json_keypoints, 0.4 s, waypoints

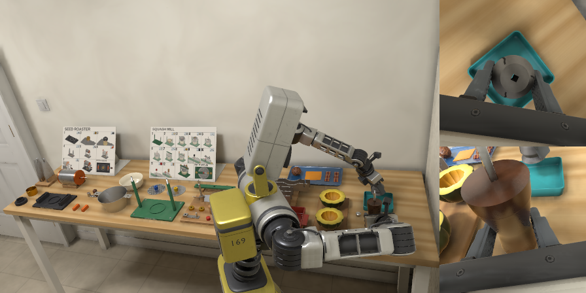R 512 136 70, 23 87 -43, 97 -26 0, 47. L 616 281 82, 47 6 -88, 13 -99 0, 52. Base. Camera -162 -960 1080, 9 89 -45, 97 -18 -16
{"right": {"points": [484.2, 31.2, 121.2, 479.9, 144.8, 70.3, 544.8, 127.3, 70.0]}, "left": {"points": [559.3, 273.9, 187.3, 620.3, 245.5, 81.7, 610.8, 316.4, 81.3]}, "base": [0.0, 0.0, 0.000]}

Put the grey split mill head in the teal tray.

{"right": {"points": [484.0, 31.3, 121.4, 484.8, 143.6, 70.4, 540.0, 128.6, 70.3]}, "left": {"points": [559.3, 271.6, 179.9, 619.5, 248.3, 74.2, 611.1, 309.3, 73.9]}, "base": [-0.2, 0.0, 0.000]}
